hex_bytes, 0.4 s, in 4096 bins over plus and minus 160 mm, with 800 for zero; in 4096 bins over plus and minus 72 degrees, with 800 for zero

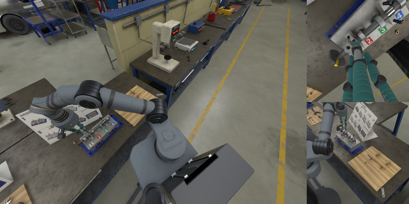R -463 662 240, 0 100 0, 61 0 79, 27. Base. Camera 848, 0 81 58, 100 0 0

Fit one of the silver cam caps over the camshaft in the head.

7FE7FA82E800800800DDD800800800
